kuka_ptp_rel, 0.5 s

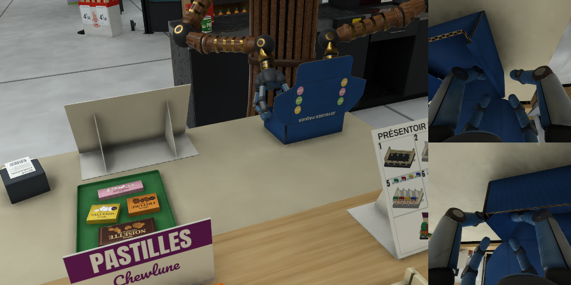R joints 39 48 -100 108 18 -72 9, 676 32 86, 55 21 -81, 28 87 42, 73, tips 0 -46 178, 47 1 179, 0 46 179, -46 0 179. L joints 61 72 -125 126 22 -80 58, 584 268 83, 49 17 -86, -81 45 -37, 70, tips 0 45 179, 45 0 179, 0 -44 179, -44 0 179. Torso joints 438. Base. Camera 2055 139 735, -85 -22 -49, -23 97 -5

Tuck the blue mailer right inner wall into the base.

R: PTP_REL {A1 -0.29, A2 3.13, A3 -0.65, A4 -3.87, A5 4.32, A6 12.16, A7 -9.35}
R: GRIP(78.9)
R: SET_thumb({thumb_x 0.0, thumb_y -1.0, thumb_z 0.0})
R: SET_index({index_x 1.7, index_y -0.4, index_z 0.0})
R: SET_middle({middle_x 0.0, middle_y 1.0, middle_z 0.0})
R: SET_ring({ring_x -1.0, ring_y 0.0, ring_z 0.0})
L: PTP_REL {A1 0.12, A2 -0.93, A3 7.57, A4 -5.32, A5 23.85, A6 0.98, A7 -4.78}
L: GRIP(69.2)
